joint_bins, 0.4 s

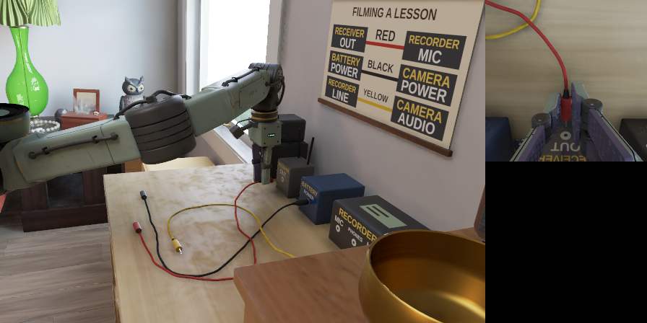R joints 52 108 -86 86 105 -92 45, 792 -73 854, 7 -1 -100, 17 99 0, 12. Torso joints 522. Base. Camera 245 -853 1241, 49 80 -35, 86 -51 5

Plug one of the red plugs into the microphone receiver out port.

123 127 127 119 126 127 123 0 128 128 128 128
